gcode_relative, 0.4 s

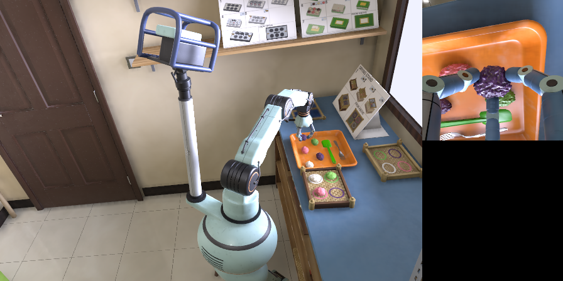R 660 96 59, 1 0 -100, 100 0 1, 38, tips 0 -27 147, 24 13 146, -23 13 146. Base. Camera -710 -619 1181, 55 60 -58, 66 -74 -14

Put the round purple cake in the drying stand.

G91 G1 X-49.8 Y-59.4 Z27.1 A0.0 B0.0 C-3.6 S22.4
M100 (thumb) 0.0 1.0 -0.3
